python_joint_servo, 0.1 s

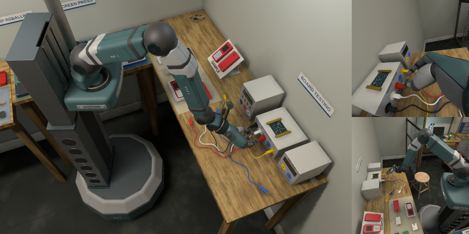R joints 19 54 107 -39 77, 686 -180 903, 77 35 -53, 31 -93 -17, 7, tips 15 31 124, 16 63 125, 6 43 74. Torso joints 692. Base. Camera 394 -763 1908, -1 56 -83, 100 -1 -2
arm.servo_j([0.335, 0.945, 1.863, -0.687, 1.350])
arm.gripper.move(0.007)
arm.move_thumb(0.015, 0.031, 0.124)
arm.move_index(0.016, 0.063, 0.125)
arm.move_middle(0.006, 0.043, 0.074)
torso.move(0.692)
base.move(0.000, 0.000, 0.000)

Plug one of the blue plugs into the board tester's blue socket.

arm.servo_j([0.336, 0.941, 1.868, -0.687, 1.350])
arm.gripper.move(0.010)
arm.move_thumb(0.015, 0.029, 0.124)
arm.move_index(0.015, 0.065, 0.126)
arm.move_middle(0.006, 0.043, 0.073)
